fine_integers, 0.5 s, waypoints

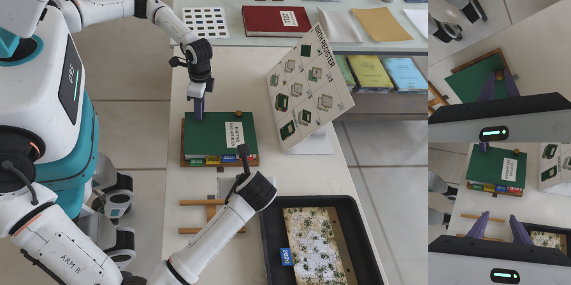R 509 -179 924, 7 50 -87, 99 -14 0, 60. L 454 144 871, 1 0 -100, 40 92 0, 25. Base. Camera 346 -534 1656, 14 56 -81, 98 -18 5
50940,-17893,92371,-20700,-17992,-5521,5959,45354,14420,87144,6380,30685,-42,2494,0,0,0

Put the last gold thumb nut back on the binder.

50935,-17890,92374,-20701,-17992,-5521,5959,45336,14412,87134,12240,28872,43,3569,1,-1,-2
